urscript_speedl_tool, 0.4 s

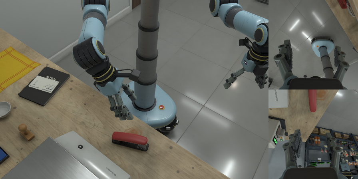R -11 604 438, 46 88 -12, 27 -1 96, 66. L 401 641 565, 0 100 0, -99 0 -12, 104. Camera 854, 0 76 65, 100 0 0

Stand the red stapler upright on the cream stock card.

speedl(in_tool([0.043, 0.000, 0.078, 0.00, 0.00, 0.00]), a=5) # right
rq_move(94) # right
speedl(in_tool([0.001, 0.000, 0.087, 0.00, 0.00, 0.00]), a=5) # left
rq_move(0) # left
